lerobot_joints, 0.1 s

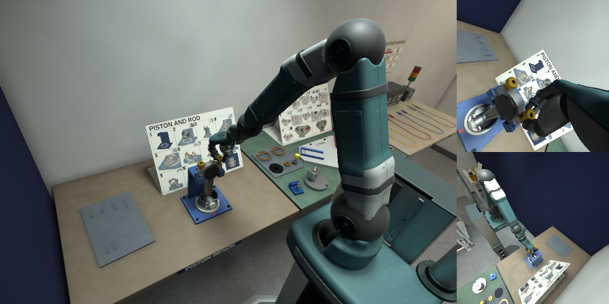R joints 85 19 129 -6 -14, 111 -479 249, -14 -4 -99, 28 -96 0, 17, tips 12 30 124, 24 62 125, 6 63 125. Torso joints 796. Base. Camera 532 138 856, -47 -64 -61, -84 53 10
{"j1.pos": 84.7, "j2.pos": 19.3, "j3.pos": 128.7, "j4.pos": -6.0, "j5.pos": -13.9, "grip.pos": 17, "thumb_x.pos": 12.5, "thumb_y.pos": 30.5, "thumb_z.pos": 124.1, "index_x.pos": 23.7, "index_y.pos": 61.6, "index_z.pos": 125.1, "middle_x.pos": 6.3, "middle_y.pos": 62.5, "middle_z.pos": 124.8, "t1.pos": 796.3, "forward.pos": 0.0, "left.pos": 0.0, "turn_left.pos": 0.0}

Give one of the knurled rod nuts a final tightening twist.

{"j1.pos": 85.0, "j2.pos": 19.4, "j3.pos": 128.7, "j4.pos": -6.2, "j5.pos": -12.3, "grip.pos": 2, "thumb_x.pos": 19.5, "thumb_y.pos": 62.3, "thumb_z.pos": 111.1, "index_x.pos": 21.1, "index_y.pos": 47.8, "index_z.pos": 119.6, "middle_x.pos": 5.5, "middle_y.pos": 47.9, "middle_z.pos": 118.2, "t1.pos": 796.3, "forward.pos": 0.0, "left.pos": 0.0, "turn_left.pos": 0.0}
